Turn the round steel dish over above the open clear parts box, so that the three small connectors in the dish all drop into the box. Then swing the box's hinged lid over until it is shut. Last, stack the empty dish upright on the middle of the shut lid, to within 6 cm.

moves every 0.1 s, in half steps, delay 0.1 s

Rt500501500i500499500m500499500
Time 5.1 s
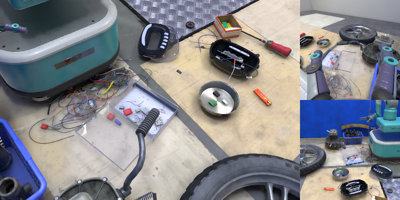C556 R424599353592516465466494406106t500437622i510562623m490562623e372524374

R508504499500498502500t500509500i500491500m500491500
R523512498501492506500t500512500i500488500m500488500
R545524495500484512500t500511499i500489499m500489499
R568536493499476518500t500508499i500490499m500490499
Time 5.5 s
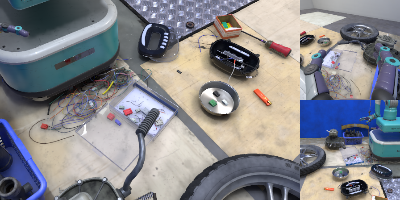C556 R427600352593519468469493405092t500446623i510552624m490552624e374524372

R586544494500470524500t500507500i500489500m500489500
R594548495500468526500t500506500i500488500m500488500
R598548496497468528500t500506500i500488500m500488500
R600548498497470528500t500507500i500488500m500488500
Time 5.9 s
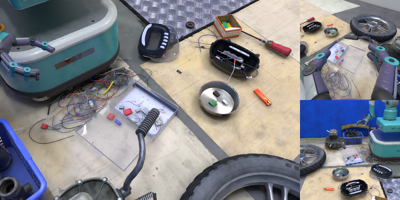C556 R444610351593534488491490401071t500455622i510540623m490540623e390525362

R599548502497472528500t500508500i500488500m500488500
R598548506495472528500t500508500i500488500m500488500
R598546510493472529500t500509500i500488500m500488500
R599544513491474529500t500509500i500493500m500493500
